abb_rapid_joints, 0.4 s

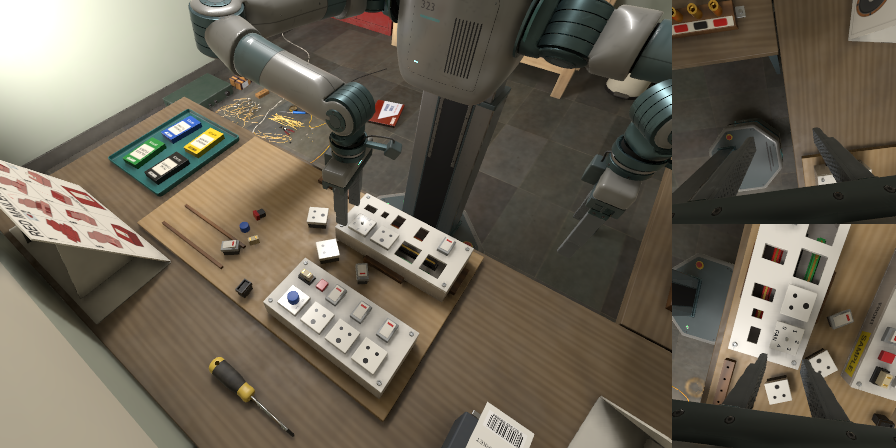R joints 95 16 -98 107 -88 82 -9, 523 11 103, 0 0 -100, 99 17 0, 53. L joints 129 85 -120 139 98 -93 -37, 363 418 167, 0 0 -100, 100 0 0, 90. Torso joints 710. Base. Camera 950 320 727, -48 -39 -79, -60 80 -3
T_ROB_R: MoveAbsJ [94.8,16.1,-97.8,107.2,-87.9,82.3,-8.8], vmax, fine, tool0;
T_ROB_R: g_MoveTo 52.6;
T_ROB_L: MoveAbsJ [128.9,84.9,-120.2,138.7,98.4,-93.2,-36.8], vmax, fine, tool0;
T_ROB_L: g_MoveTo 89.8;
Set_torso [710.2];
Set_base [0.0,0.0,0.0];

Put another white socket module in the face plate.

T_ROB_R: MoveAbsJ [92.5,25.6,-99.5,110.7,-91.2,81.6,-34.7], vmax, fine, tool0;
T_ROB_R: g_MoveTo 57.6;
T_ROB_L: MoveAbsJ [128.9,85.1,-120.3,138.5,98.3,-93.2,-37.1], vmax, fine, tool0;
Set_base [0.1,-0.1,0.0];
